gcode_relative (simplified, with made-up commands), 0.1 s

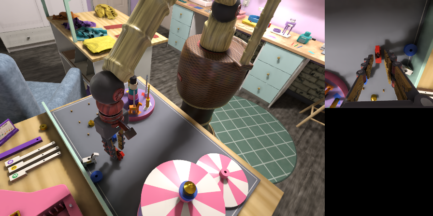R 634 427 65, -1 0 -100, 82 57 -1, 30. Camera 638 780 618, -29 -66 -70, -95 29 12

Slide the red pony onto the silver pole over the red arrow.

G91 G1 X-0.5 Y0.0 Z-5.2 A0.2 B-0.1 C0.0 S12.0
